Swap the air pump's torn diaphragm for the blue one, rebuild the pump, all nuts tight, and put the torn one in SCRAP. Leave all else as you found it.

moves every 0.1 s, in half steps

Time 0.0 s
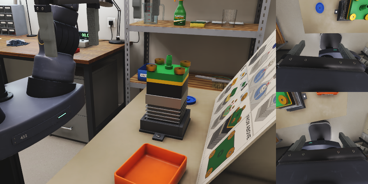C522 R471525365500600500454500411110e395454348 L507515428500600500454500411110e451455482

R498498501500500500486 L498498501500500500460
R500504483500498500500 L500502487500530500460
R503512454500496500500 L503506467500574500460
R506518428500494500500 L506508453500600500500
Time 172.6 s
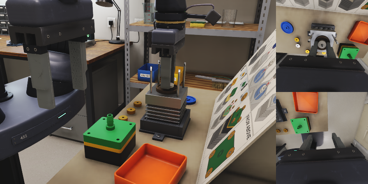C522 R475535330500600500464500407065e400457342 L518549382500600500463500407027e460462427

hold
hold
L498490501
L498480501
L499468503
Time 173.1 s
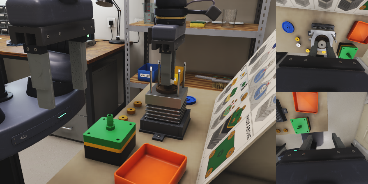C522 R475535330500600500464500407065e400457342 L518547382500600500463500407027e460462428

L499456503
L498442501
L504436505
L534438530
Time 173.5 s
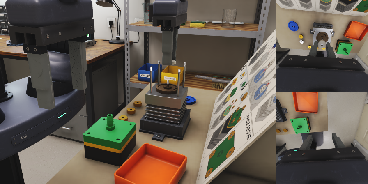C522 R474535330500600500464500407065e400457342 L519534383501600500463500407027e459460431

L567448556
L589478574
L598510581
L583558570e555528499
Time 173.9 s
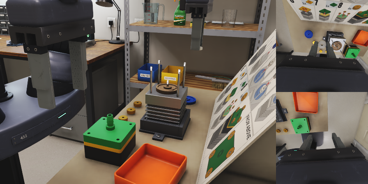C522 R475535330500600500464500407065e400457342 L539532399500600500463500407027e468463435

L561596550e547530489
L540622534e543532484
L522626520e538534482
L510618509e535534479
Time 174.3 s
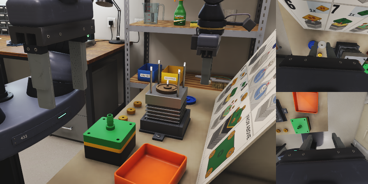C522 R475535330500600500464500407065e399457342 L547559405500600500463500407027e478470432

L502604506e530534478
L499574503e522526484
L498548501
L498526501
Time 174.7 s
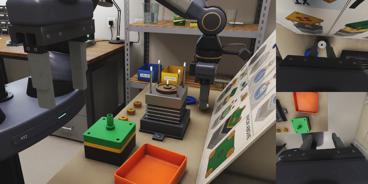C522 R475535330500600500464500407065e399457342 L547573405500600500463500407027e483475429

L498514501500500500513
L498506501
hold
hold
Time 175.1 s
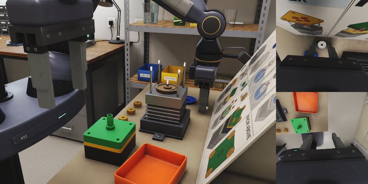C522 R475535330500600500464500407065e399457342 L547576405500600500463500407040e484476428

hold
hold
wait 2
R518494525 L498486501
R540490551 L498470505500500500526
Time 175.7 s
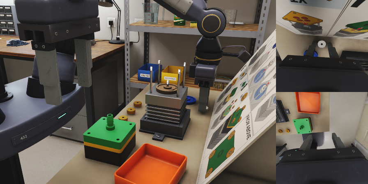C522 R478534333500600500464500407065e401457343 L547574405500600500463500407040e483476428

R558486572 L494454524
R569484585 L487440545
R574482592 L479428570
R572484593 L474422586
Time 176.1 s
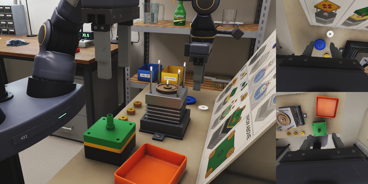C522 R493530352499600500464499407065e414459347 L544560417500600500463500407060e478468437

R573484590 L472422591
R573486588 L472422593
R573488588 L472422593
R572490587 L472426591
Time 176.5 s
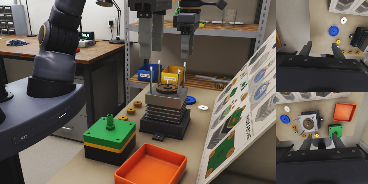C522 R508528369499600500464499407065e431464357 L539545435501600500463500407066e467458453

R562498575 L475438577
R547506558 L481452558
R524516530 L489474529
R505520507 L495490508
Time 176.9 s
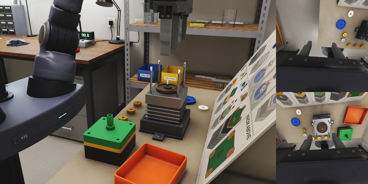C522 R518529382499600500464499407065e442471365 L535535448500600500463500407066e461455464

R497514497
hold
L497498499
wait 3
L497498497
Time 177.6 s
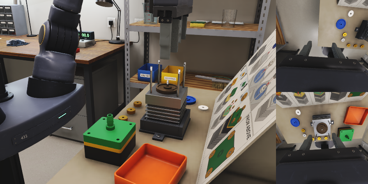C522 R518531382500600500464500407065e442471365 L535535448500600500463500407066e461455464

R495498498
L497498497
hold
hold
hold
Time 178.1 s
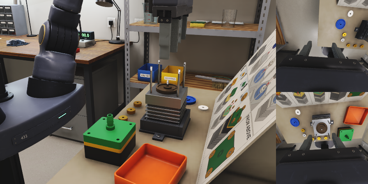C522 R518531382500600500464500407065e441471365 L535535447500600500463500407066e461455463

R497516499
R499538498
R499554498
R497562499
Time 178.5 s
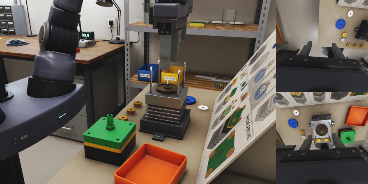C522 R518537382500600500464500407065e442472364 L535535447500600500463500407066e461455463

R497560499
R497552499
R497534499
R496522499500500500497
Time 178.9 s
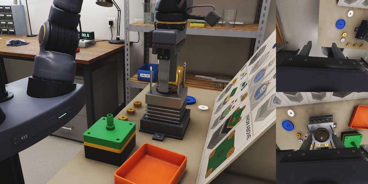C522 R518550382500600500464500407065e444474364 L535535447500600500463500407066e461455463

R497510499
hold
R497500499499500498497
hold
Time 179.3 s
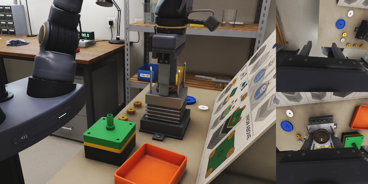C522 R518552382500600500464500407059e444474364 L535535447500600500463500407066e461455464

R498498501500500500497
hold
R497498499502500499497
hold
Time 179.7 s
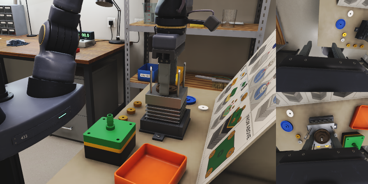C522 R518552382500600500464500407054e444474364 L535535447500600500463500407066e461455464

R497498499500500500497
hold
hold
hold
hold
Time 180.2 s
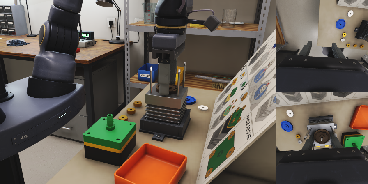C522 R518552382500600500464500407053e444474364 L535535447500600500463500407066e461455464

R496488499
R496474499
R497460499
R497448499
